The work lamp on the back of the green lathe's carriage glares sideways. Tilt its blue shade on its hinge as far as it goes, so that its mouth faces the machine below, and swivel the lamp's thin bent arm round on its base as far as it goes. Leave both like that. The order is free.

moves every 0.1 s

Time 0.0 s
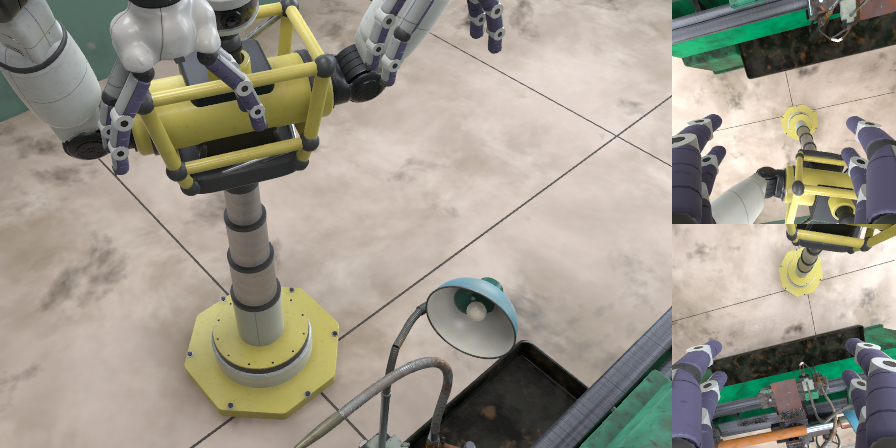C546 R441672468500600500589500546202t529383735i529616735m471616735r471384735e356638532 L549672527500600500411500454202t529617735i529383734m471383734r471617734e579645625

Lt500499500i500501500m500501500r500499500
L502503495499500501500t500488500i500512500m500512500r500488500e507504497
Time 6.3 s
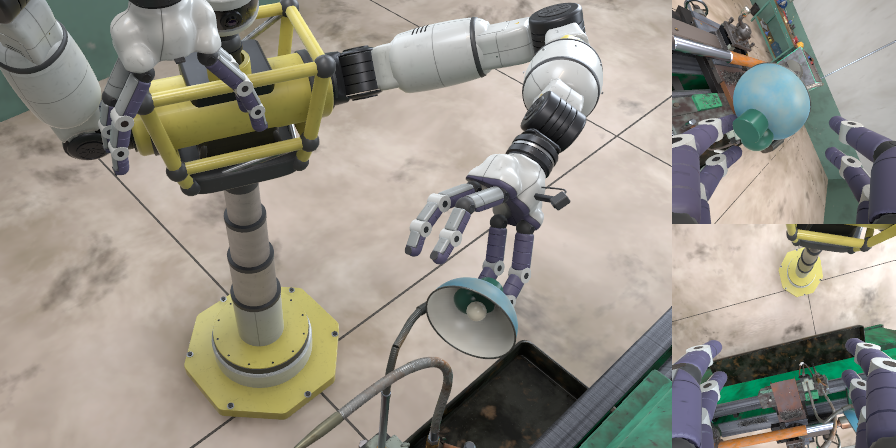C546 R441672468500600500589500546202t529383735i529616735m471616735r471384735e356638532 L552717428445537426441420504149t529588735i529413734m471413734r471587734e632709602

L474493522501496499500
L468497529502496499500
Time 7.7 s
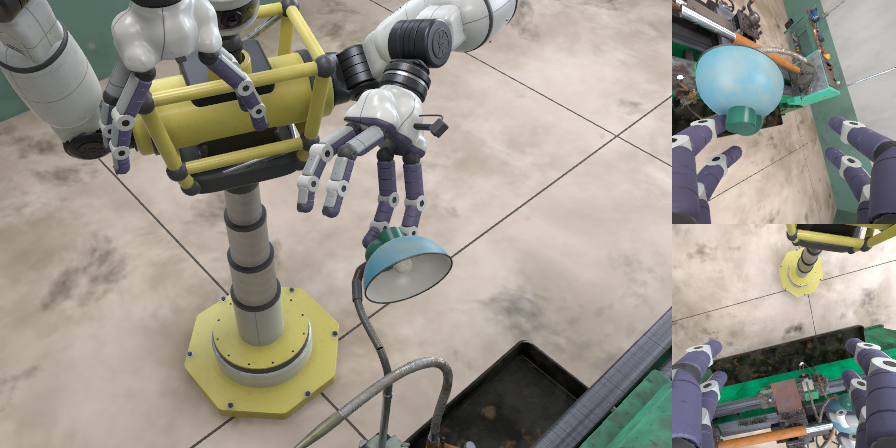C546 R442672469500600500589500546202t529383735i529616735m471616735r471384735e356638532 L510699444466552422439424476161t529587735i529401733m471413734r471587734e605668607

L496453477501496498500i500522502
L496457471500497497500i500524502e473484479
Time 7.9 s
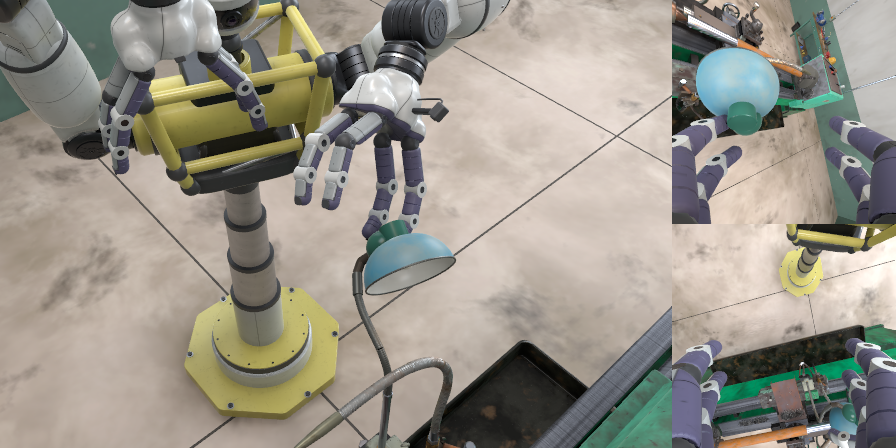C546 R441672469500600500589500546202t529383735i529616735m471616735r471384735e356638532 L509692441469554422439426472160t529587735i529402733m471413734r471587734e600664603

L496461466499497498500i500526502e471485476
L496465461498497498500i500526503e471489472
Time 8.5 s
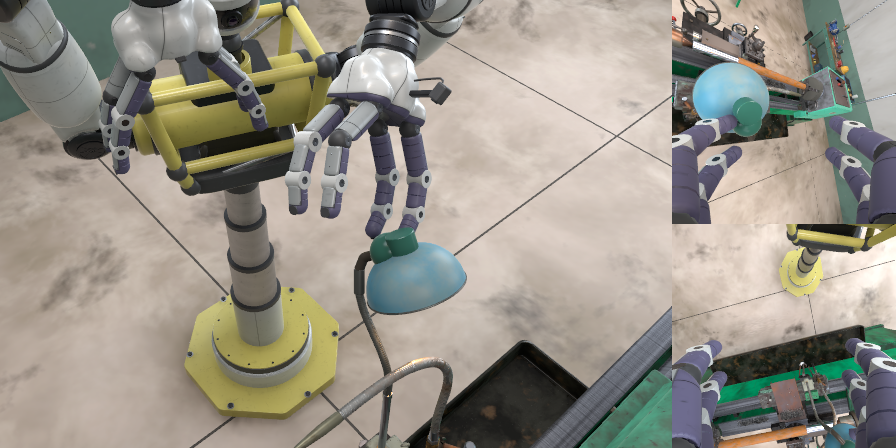C546 R442672469500600500589500546202t529383735i529616735m471616735r471384735e356638532 L509672419480561423438432462152t529588735i529410733m471413734r471587734e579657585

L494493474496500502500i500525503
L493497480496500502500i500525503
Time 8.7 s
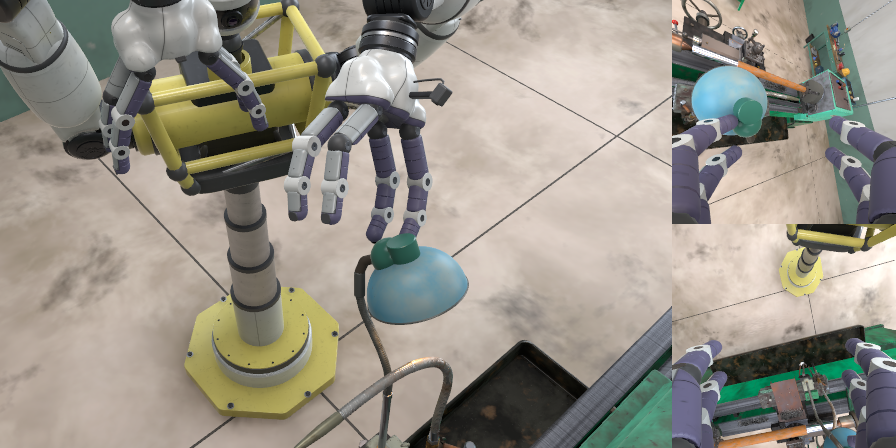C546 R442672469500600500589500546202t529383735i529616735m471616735r471384735e356638532 L509670416481562423438432460153t529588735i529409734m471413734r471587734e575657581

L493500484
hold
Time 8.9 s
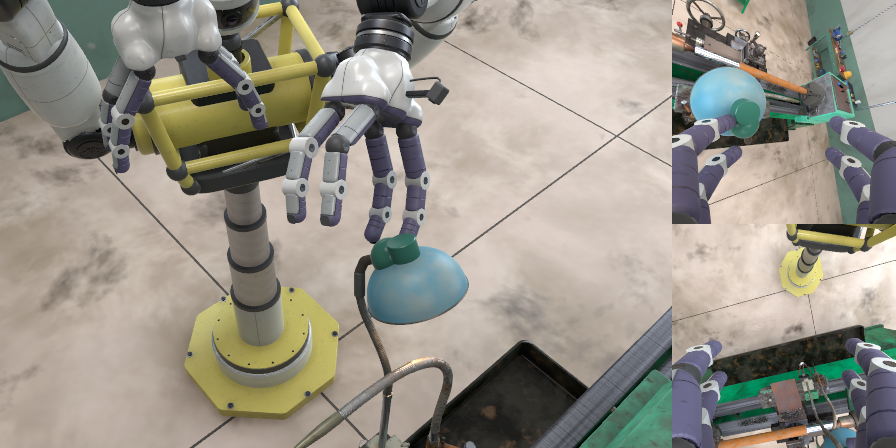C546 R442672469500600500589500546202t529383735i529616735m471616735r471384735e356638532 L509670415483562423439432459155t529588735i529407734m471413734r471587734e572656579

Li500530503
R500501498 L495504490i500532502
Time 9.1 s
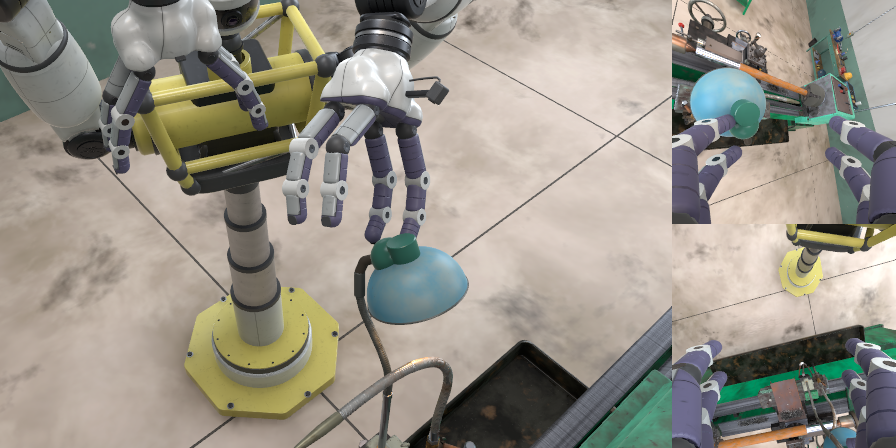C546 R442672469500600500589500546202t529383735i529616735m471616735r471384735e355638532 L509669415484562423439433458155t529588735i529407734m471413734r471587734e571656579

L495504490496505503500i500533502
Li500534502
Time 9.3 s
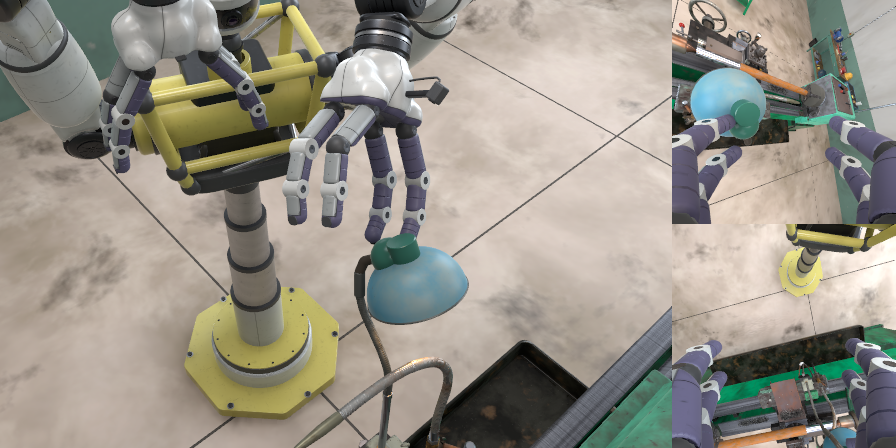C546 R442672469500600500589500546202t529383735i529616735m471616735r471384735e356638532 L509670415484562423439433458155t529587735i529407734m471413734r471587734e571656579

Li500535502
L494503492t500507500i500529504m500493500r500507500
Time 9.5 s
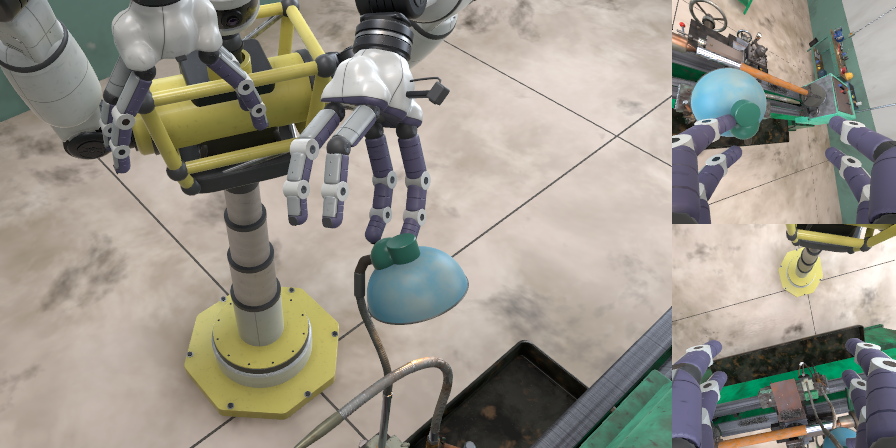C546 R442672469500600500589500546202t529383735i529616735m471616735r471384735e356638532 L509670415484562423439433458155t529588735i529407734m471412734r471588734e571656579

L495499496t500515500i500515507m500481500r500519500
L497495503t500525500i500502509m500478501r500522501
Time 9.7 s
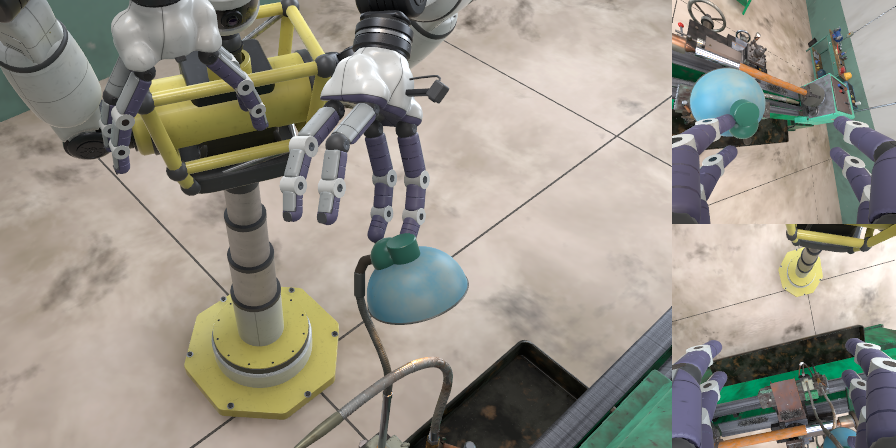C546 R442672469500600500589500546202t529383735i529616735m471616735r471384735e356638532 L509668415484561423439432459170t529600735i529404736m471399735r471601735e571656579

L501490513t500518501i500500508m500482500r500518500
L505485524i500498505m500489500r500511500
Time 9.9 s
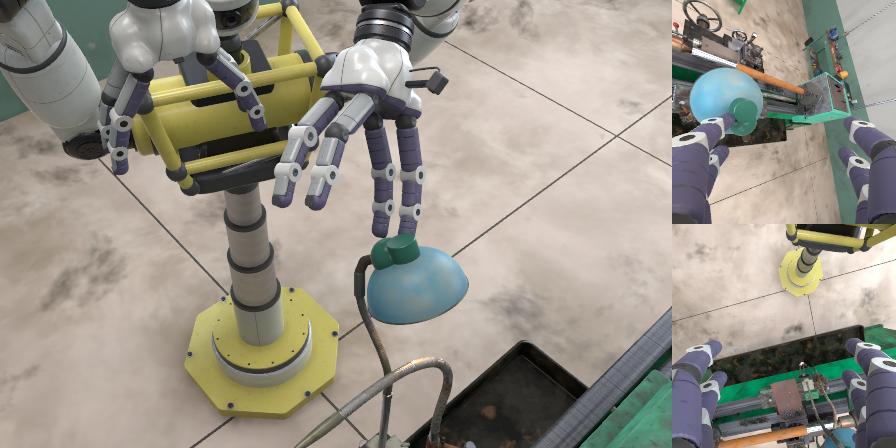C546 R441672468500600500589500546202t529383735i529616735m471616735r471384735e355638532 L508667417482560422439431461184t529612735i529402741m471389735r471611735e574656582

R500500500 L510481534t500505500i500495501e522498530
L513480539t500505499i500485495e520496532
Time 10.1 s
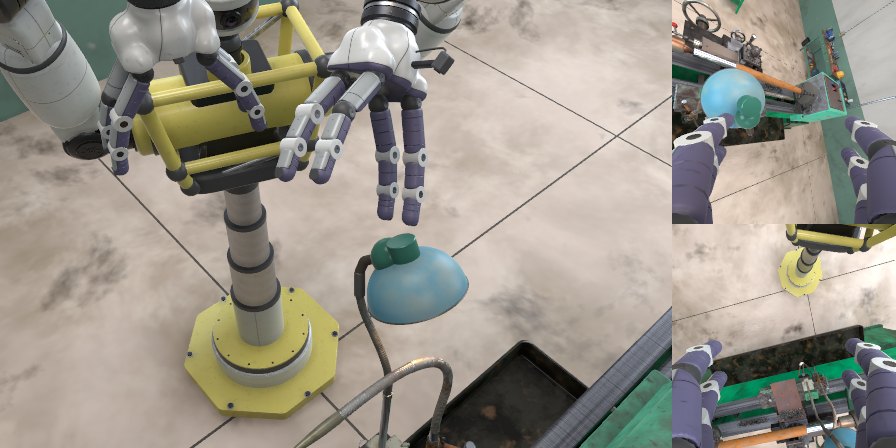C546 R441672468500600500589500546202t529383735i529616735m471616735r471384735e355638532 L510663424481559421439430463189t529615735i529400742m471384735r471616735e578655588

L511482538t500502499i500484493e517498529
L509488531i500487494e513499522
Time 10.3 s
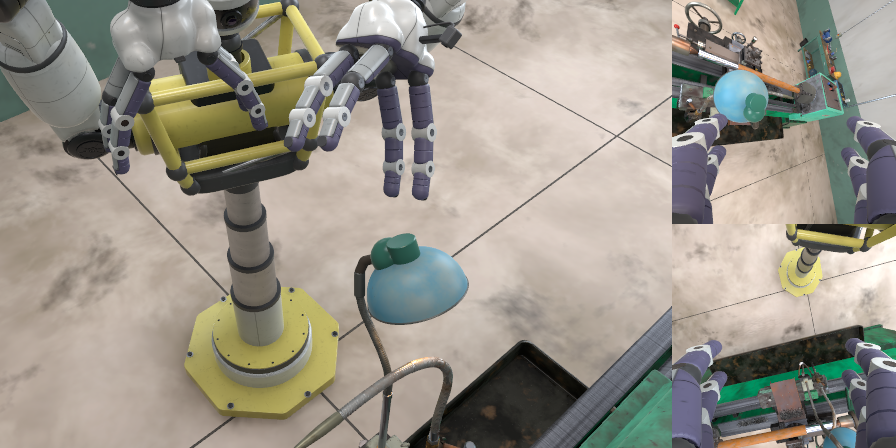C546 R441672469500600500589500546202t529383735i529616735m471616735r471384735e355638532 L513658434480558421439429464202t529617735i529388737m471383735r471617735e582654595

L506494522i500493496
R500500499 L504495515
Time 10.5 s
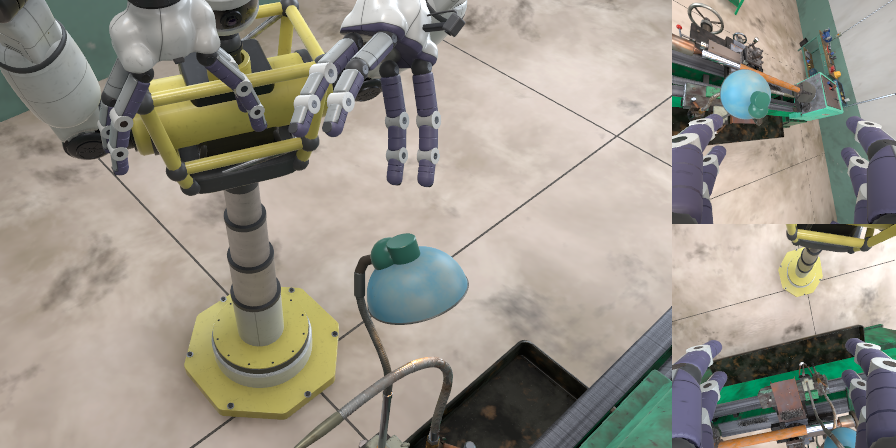C546 R441672468500600500589500546202t529383735i529616735m471616735r471384735e355638532 L514656439479558421439429464202t529617734i529384735m471383735r471617735e584654600

L502499507
hold
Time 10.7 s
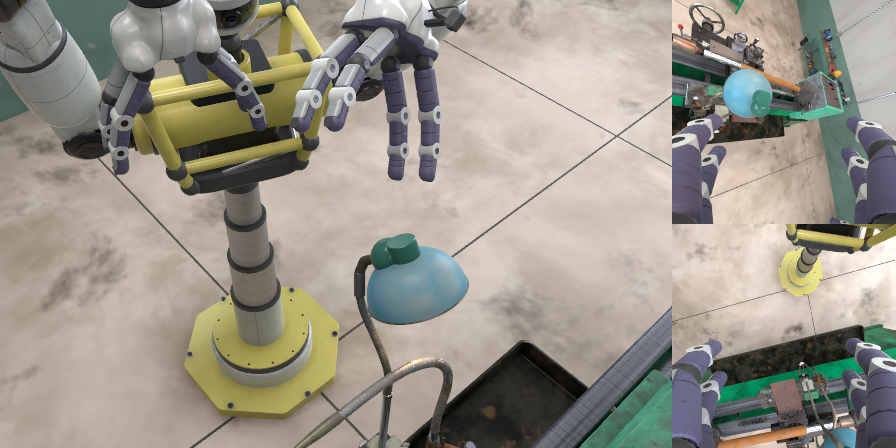C546 R441672469500600500589500546202t529383735i529616735m471616735r471384735e355638532 L515656440479558421439429464202t529617734i529384735m471383735r471617735e585654601

L500501499
hold
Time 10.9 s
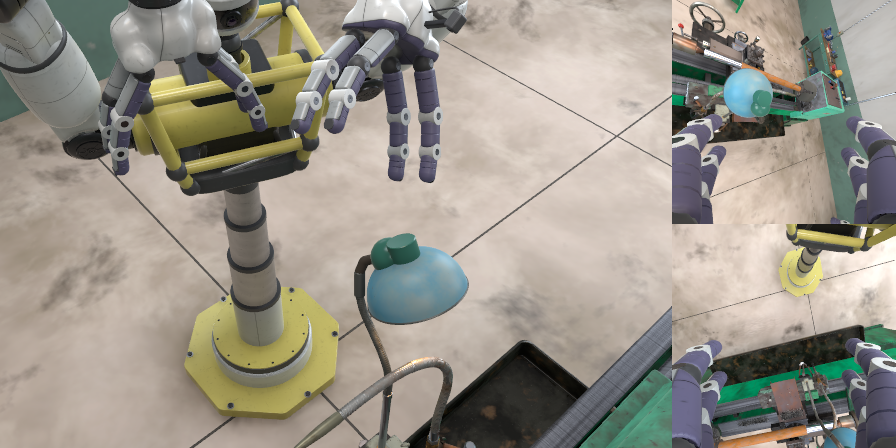C546 R441672468500600500589500546202t529383735i529616735m471616735r471384735e355638532 L515656440479558422439429464202t529617734i529384735m471383735r471617735e585654600

hold
hold
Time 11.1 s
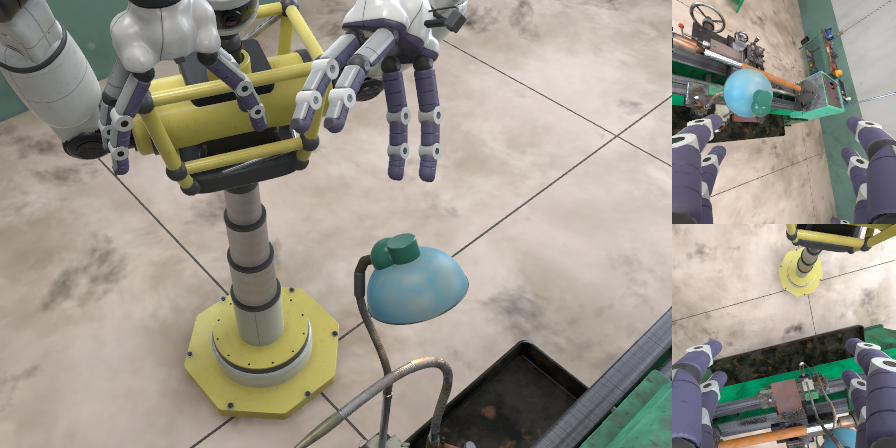C546 R441672468500600500589500546202t529383735i529616735m471616735r471384735e355638532 L515656440479559422439430464202t529617734i529384735m471383735r471617735e585654600

hold
hold
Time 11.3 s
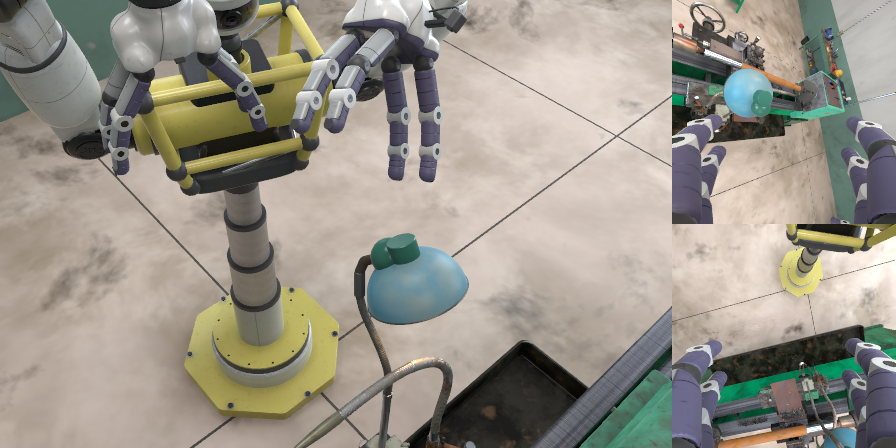C546 R441672468500600500589500546202t529383735i529616735m471616735r471384735e355638532 L515656440479559422439430463202t529617734i529384735m471383735r471617735e585654600

hold
hold
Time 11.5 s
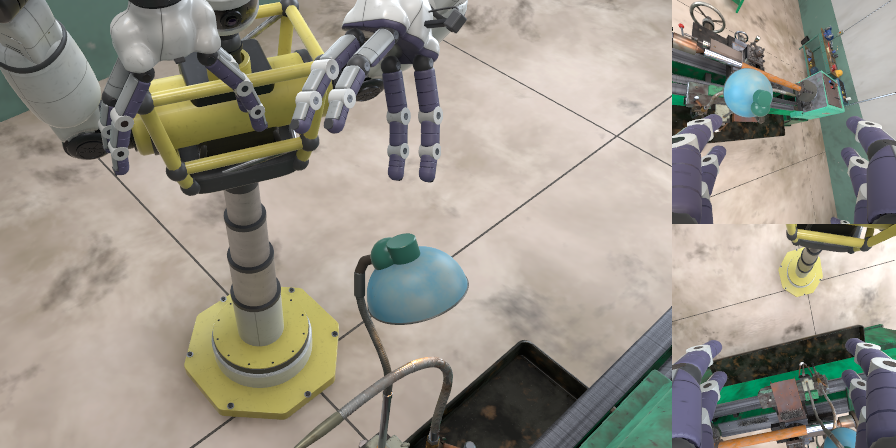C546 R441672468500600500589500546202t529383735i529616735m471616735r471384735e355638532 L515656440479559422439430463202t529617734i529384735m471383735r471617735e585654600

hold
hold
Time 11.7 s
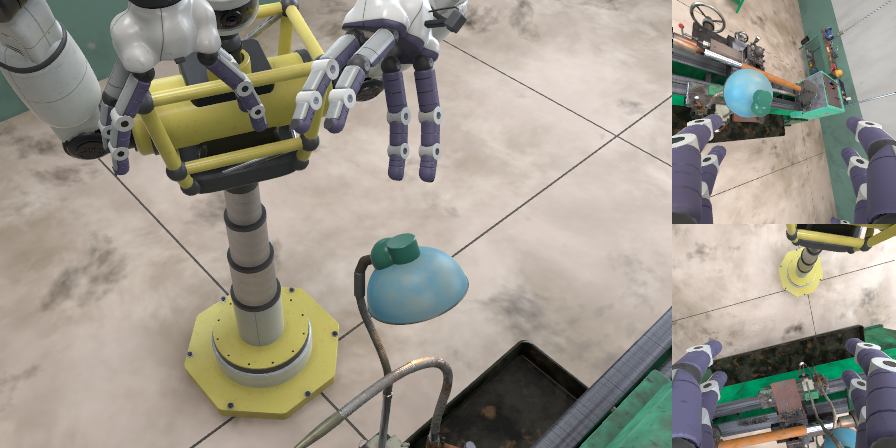C546 R441672468500600500589500546202t529383735i529616735m471616735r471384735e355638532 L515656440479559422439430463202t529617734i529384735m471383735r471617735e585654600

done
